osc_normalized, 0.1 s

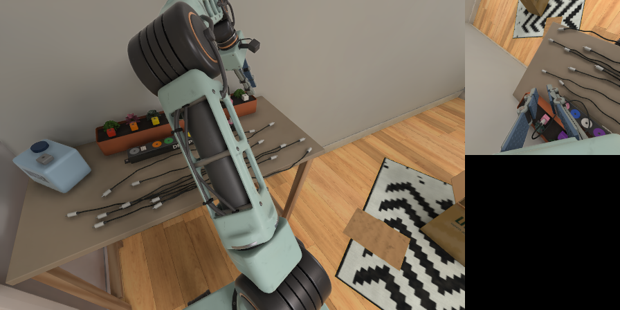R 596 -264 986, 4 -49 -87, -73 58 -36, 24. Base. Camera -7 100 1348, 63 -30 -71, -43 -90 0

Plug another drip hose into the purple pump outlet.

[-0.028, -0.020, -0.051, -0.075, 0.068, 0.064, 0.65, 0.000, 0.000, 0.000]
